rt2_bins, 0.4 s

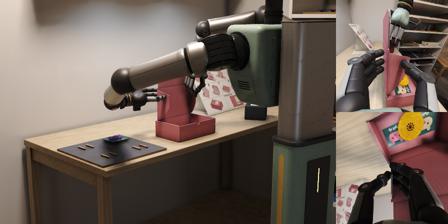R 637 -89 188, 25 -3 -97, 12 99 0, 0, tips 0 -10 144, 23 4 145, 0 6 146, -23 5 146. L 641 108 189, -2 -100 0, -100 2 -1, 37, tips 0 30 145, 23 -26 147, 0 -25 147, -23 -26 147. Base. Camera -1130 1235 563, 81 -54 -21, -55 -83 -1

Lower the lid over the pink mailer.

0 128 128 128 128 128 128 255 128 128 128 128 128 128 128 128 128 128 130 128 129 114 128 128 128 121 201 128 129 128 128 132 128 128 133 128 128 132 128 128 128 128
